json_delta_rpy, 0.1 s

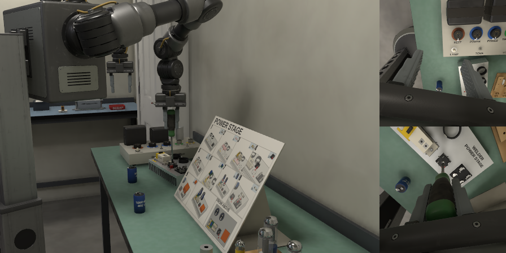R 448 -68 203, 0 0 -100, 75 -66 0, 29. L 438 271 312, 0 0 -100, 82 -57 0, 60. Base. Camera -441 -1248 490, 63 76 -19, 77 -64 -1

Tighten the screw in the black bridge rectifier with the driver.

{"right": {"position": {"x": 0.2, "y": -0.3, "z": -0.1}, "rotation": {"roll": 0.0, "pitch": 0.0, "yaw": 11.9}, "grip": 0.00}}
